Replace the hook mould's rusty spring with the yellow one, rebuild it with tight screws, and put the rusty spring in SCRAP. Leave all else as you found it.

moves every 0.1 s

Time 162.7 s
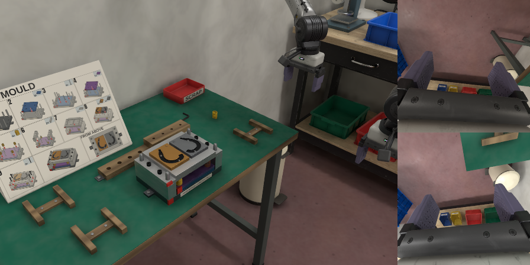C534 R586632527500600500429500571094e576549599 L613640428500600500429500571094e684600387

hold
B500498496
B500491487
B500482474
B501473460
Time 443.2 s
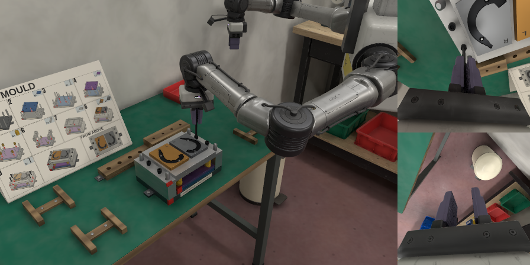C534 R539641629500600500496500600028e600612680 L500648494500600499401500484006e555616435

L500502500
hold
hold
hold
L500500500500514500500
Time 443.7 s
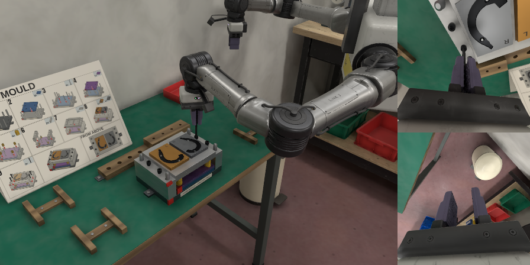C534 R539641629500600500496500600028e600612680 L500649494500600500401500487006e555616435

L500500500500529500500
L500500500500542500500e501496498
L500500500500553500500
L500500500500558500500
L500500500500558500500
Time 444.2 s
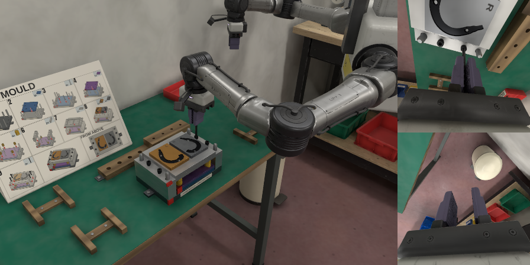C534 R539641629500600500496500600028e600612680 L500649494499600500429500571006e555615435

L500500500500558499500
L500500500500558499500e500497500
L500500500500558500500
L500500500500558500500
L500500500500559500500
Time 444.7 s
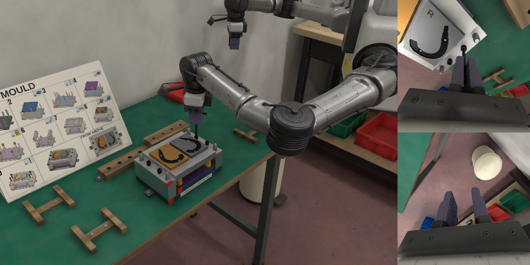C534 R539641629500600500496500600028e600612680 L500649494500600500531500595006e555615435

L500500500500558500500e500498500
L500500500500558500500
L500500500500558500500
L500500500500558500500e500496499
L500500500500558500500
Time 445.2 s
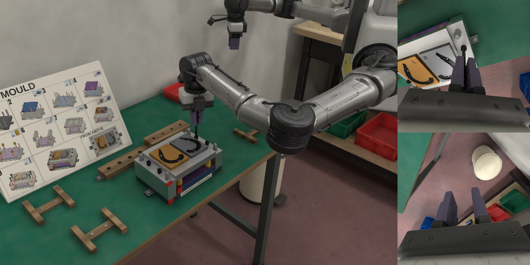C534 R539641629500600500496500600028e600612680 L500649494500600500599499515006e555614435

L500500500500558500500
L500500500500558500500
L500500500500558500500
L500500500500558500500e500497500
L500500500500558501500
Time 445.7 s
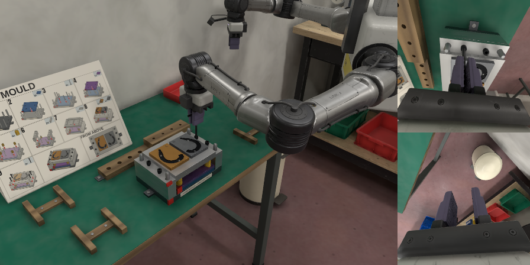C534 R539641629500600500496500600028e600612680 L500649494501600500558499418006e555614435

L500500500500558500500
L500500500500558500500
L500500500500556500500
L500500500500545500500e500497500
L500500500500530500500
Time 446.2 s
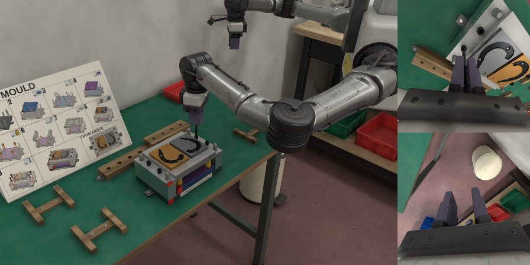C534 R539641629500600500496500600028e600611680 L500649494500600499466499406006e555613435

L500500500501516500500
hold
L500500500500501500500
hold
hold
L500496500500499500500
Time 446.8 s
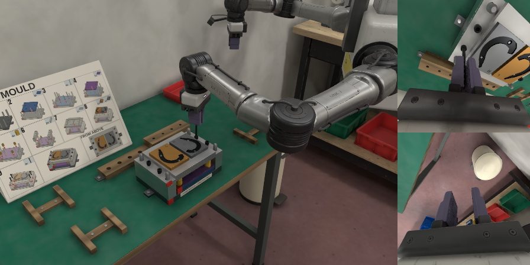C534 R539641629500600500496500600028e600611680 L500649494500600500458500409006e555613435

L500493500500496500500
L500493500500485500500
L500497500500472500500
L500500500500458500500
L500501500500447500500
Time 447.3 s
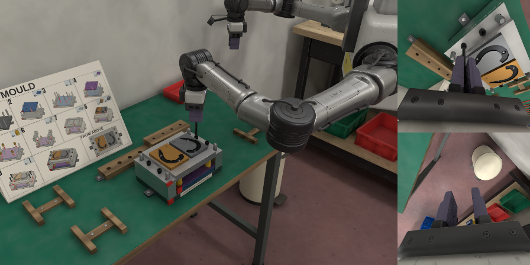C534 R539641629500600500496500600028e600611680 L500647494500600500498500400006e555613435

L500500500500443500500e499499501
L500499500500442500500
L500499500500443500500
L500500500500443500500
L500501500500442500500e500500500
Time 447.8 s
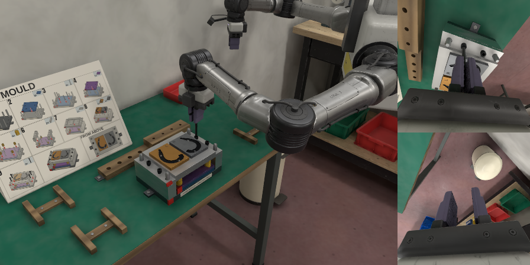C534 R539641629500600500496500600028e600611680 L500647494500600500587500451006e555614435

L500501500500442500500
L500500500500442500500
L500500500500442500500
L500500500500442500500e499499501
L500500500500442500500
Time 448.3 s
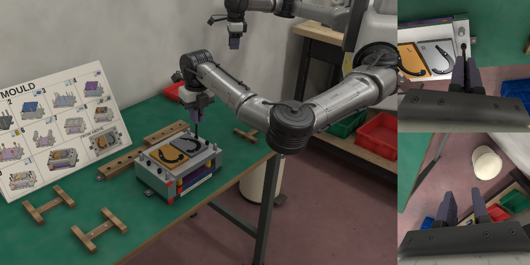C534 R539641629500600500496500600028e600611680 L500647495500600500583500556006e555614435

L499499500500442500500
L500500500500442500500
L500500500500442500500e500500500
L500500500500442500500
L500500499500442500500
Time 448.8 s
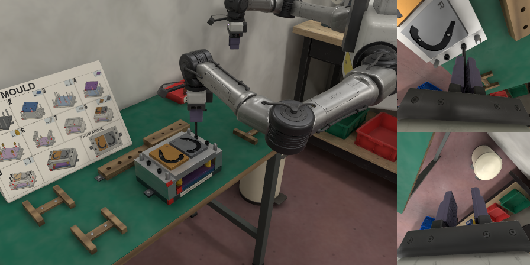C534 R539641629500600500496500600028e600611680 L500647495500600500488500599006e555615435

L500500500501442500500
L500500500501442500500e500500500
L500500500500442500500
L500500500500442500500
L500500500500444500500
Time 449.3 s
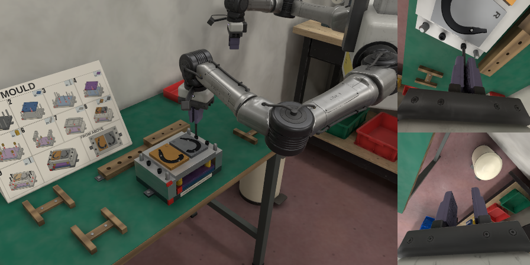C534 R539641629500600500496500600028e600611680 L500647494500600500406500533006e555616436

L500500500500456500500e499499501
L500500500500470500500
L500500500500484500500
L500501500
L500503500
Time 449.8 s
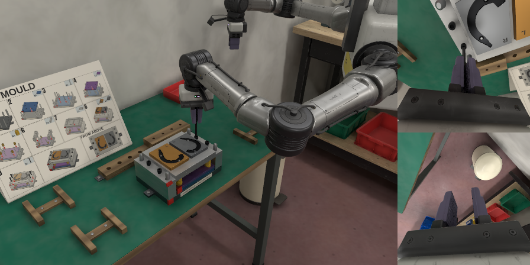C534 R539641629500600500496500600028e600611680 L500647494500600500401500485006e555616436

L500503500
L500503500
L500503500
L500503500
hold
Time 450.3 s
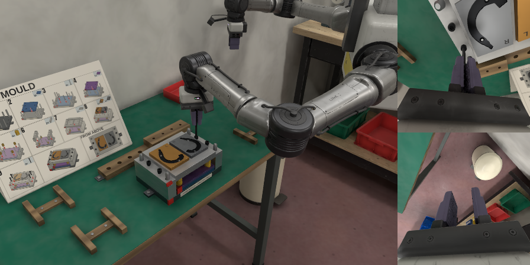C534 R539641629500600500496500600028e600611680 L500649494500600500401500485006e555617436

hold
L500500500500513500500
L500500500500529500500
L500500500500543500500
L500500500500552500500e500496499
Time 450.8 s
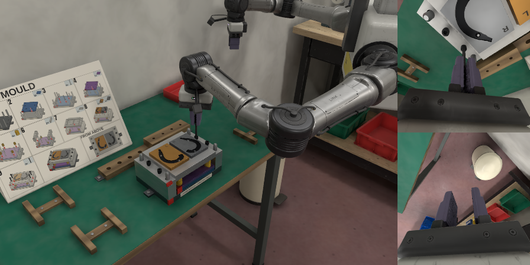C534 R539641629500600500496500600028e600611680 L500649494500600500403500524006e555617436

L500500500500557500500
L500500500500558500500
L500500500500558500500
L500500500500557500500
L500500500500558500500e500496499
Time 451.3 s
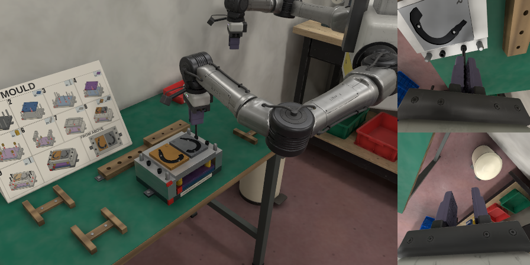C534 R539641629500600500496500600028e600611680 L500649494500600500476500597006e555616435

L500500500500558500500
L500500500500558500500
L500500500500557500500
L500500500500558500500e500497500
L500500500500558500500
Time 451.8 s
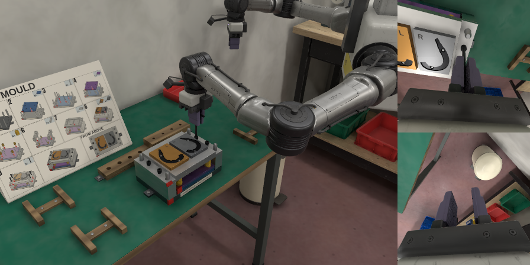C534 R539641629500600500496500600028e600611680 L500649494500600500576500565006e555615435

L500500500500558500500
L500500500500558500500
L500500500500558500500
L500500500500558500500e500497500
L500500500500558500500
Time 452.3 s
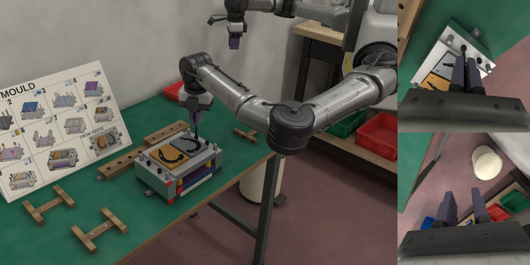C534 R539641629500600500496500600028e600611680 L500649494501600500593500463006e555614435

L500500500500558500500
L500500500500558500500
L500500500500557500500e501497498
L500500500500546500500
L500500500500532500500
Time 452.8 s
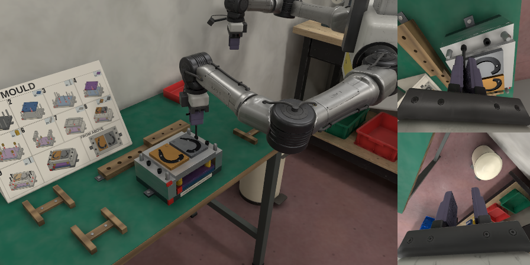C534 R539641629500600500496500600028e600611680 L500649494500600501519501402008e555613435

L500500501499518499500
L500500501
hold
hold
L500500501499485500500
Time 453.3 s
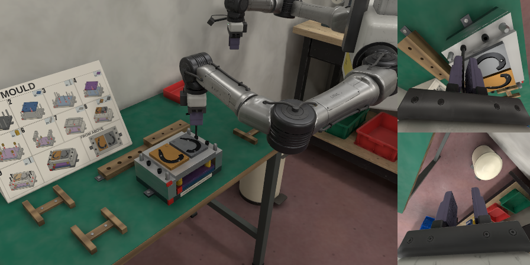C534 R539641629500600500496500600028e600611680 L500649494500600501505501400010e556613435

L500500501499469499500
L499496500499477499500
L499492500499490500500
L499488500499486500500
L500487500500473500500
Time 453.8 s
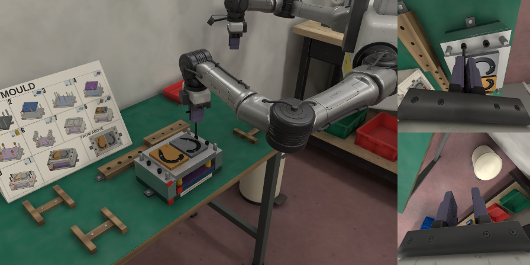C534 R539641629500600500496500600028e600611680 L500646494501600500543500410006e555613435

L500489500500458500500e499493501
L499492498500448500500e501494498
L497495496500444500500e501497499
L496498492500443500500e501502499
L493499489500443500500e502498497
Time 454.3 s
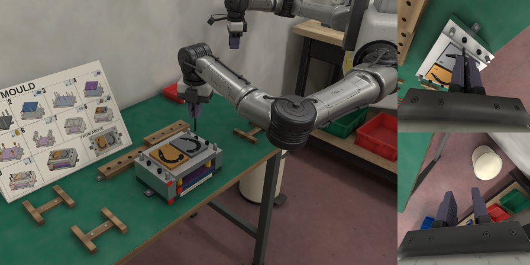C534 R539640629500600500496500600028e601610680 L499642493500600501598500482006e555611435

L490501484500442500500
L488497480500442500500
L487498479500443500500
L486500477499443500500
L485499475500443500500e501498498
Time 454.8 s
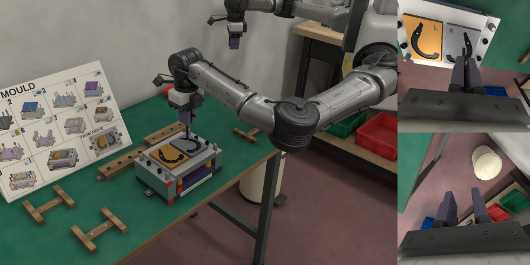C534 R539641629500600500496500600028e600611680 L493642482500600500561500579006e556611433

L484499473500442500500e503498497
L484500472500443500500e500498499
L484501473499443500500e500499500
L484500474499442500500e500499501
L484499475500443501500e498498502
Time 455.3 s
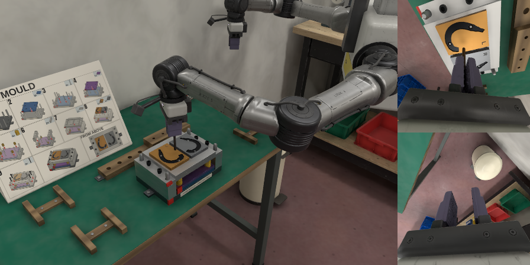C534 R539641629500600500496500600028e600611680 L484642467501600500457500590006e557610433

L485501476500443501500e498498502
L486501477500442500500
L488501480500443500500
L490501483499443500500
L492501486499445500500
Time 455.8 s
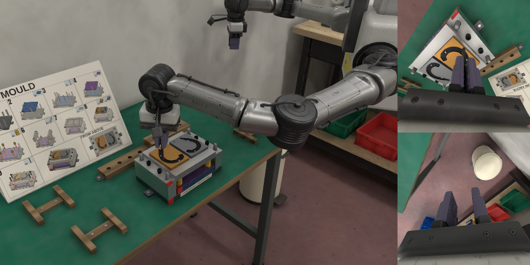C534 R539641629500600500496500600028e600611680 L477642455500600500400500504006e555610435

L494501490500457500500
L496500494500470501500
L498500498499485500500
L500500499500495500500
hold
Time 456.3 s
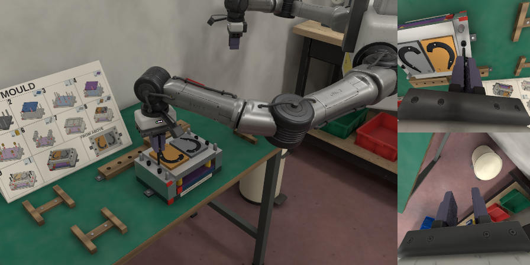C534 R539641629500600500496500600028e600611680 L475643452500600500410500457006e554611436

hold
L500502500499499500500
L500505501499497499500
L500508501
L500508500
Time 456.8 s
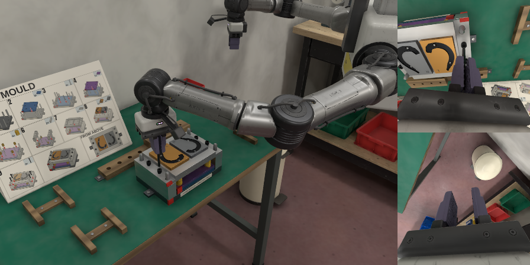C534 R539641629500600500496500600028e600611680 L475645452501600499411501454006e554612437

L500506499
L500504500
L500503500
L500503500
L500503500
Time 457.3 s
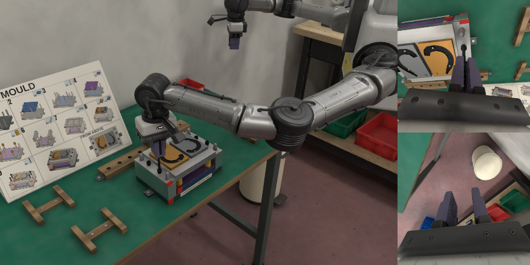C534 R539641629500600500496500600028e600611680 L475647452501600499411500454006e554613436

L500503500e501498499
L500502500
hold
hold
L500500500500513500500
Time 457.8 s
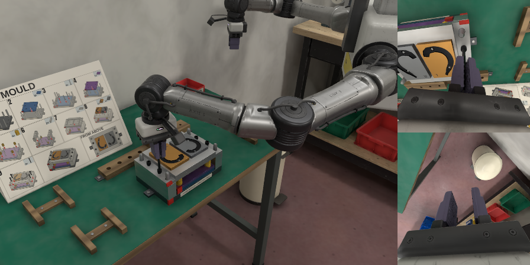C534 R539641629500600500496500600028e600611680 L475648452501600499411500454006e554612436

L500500500500527500500
L500500500500540500500
L500500500500550500500
L500500500500554500500e500498499
L500500500501555500500
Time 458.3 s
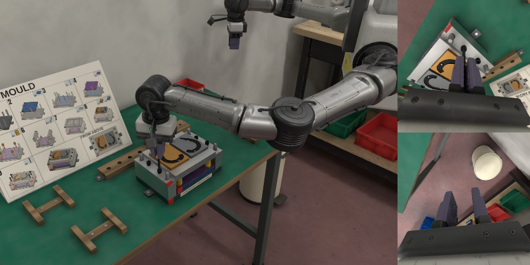C534 R539641629500600500496500600028e600611680 L475648452500600499405500530006e555612436

L500500500500555499500
L500500501500555499500e500496500
L500500501500555500500
L500500500500555500500
L500500500500555500500
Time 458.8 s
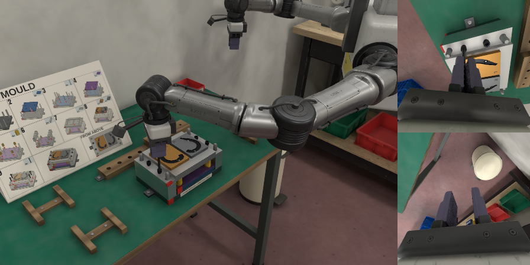C534 R539641629500600500496500600028e600611680 L475648452499600499478500598006e555611435

L500500500500555500500
L500500500500555500500e501498499
L500500500500554500500
L500500500500555500500
L500500500499555500500
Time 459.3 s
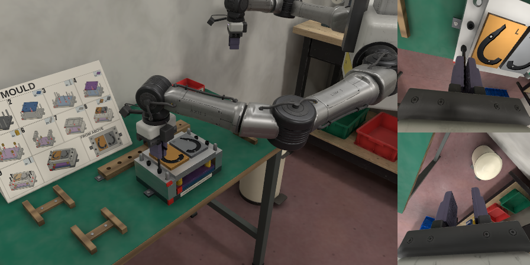C534 R539641629500600500496500600028e600611680 L475648452499600501573500568006e555611435

L500500500499555500500e500496500
L500500500500555500500
L500500500500555500500
L500500500500555500500
L500500500500555500500
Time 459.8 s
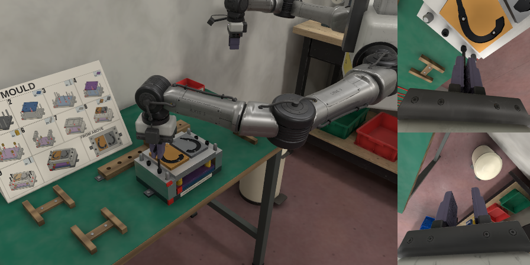C534 R539641629500600500496500600028e600611680 L475648453500600501596500471006e555610435

L500500500500555501500e500498499
L500500500500555501500
L500500500500553500500
L500500500500542500500
L500500500500529500500
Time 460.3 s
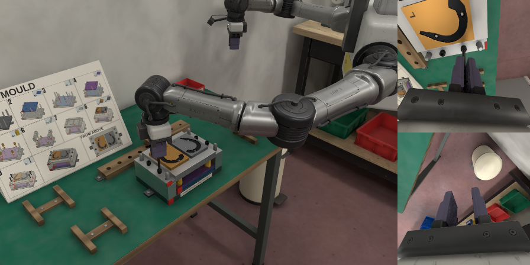C534 R539641629500600500496500600028e600611680 L475648452501600500531500405006e555610436

L500500500501515500500
hold
hold
L500496500500499500500
L500493500500496501500
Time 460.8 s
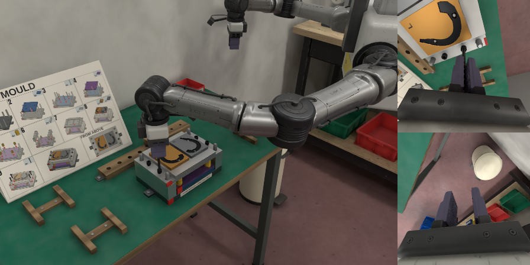C534 R539641629500600500496500600028e600611680 L475648452501600501519500402006e555610436

L500494501500485501500e501494498
L500497501500472500500
L500499500500458499500
L500500500500447499500
L500500501500443500500
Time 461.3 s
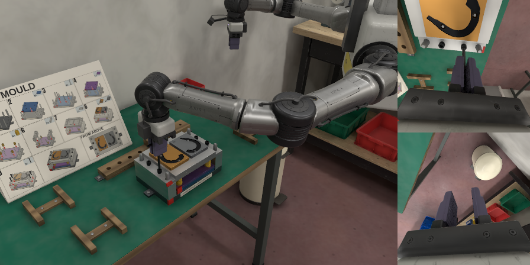C534 R539641629500600500496500600028e600611680 L475646453501600501573500431006e555609435

L499500500499442500500
L499500500500442500500e500500500
L499501500500442500500
L500500500500442500500
L500499500500442500500e500500500
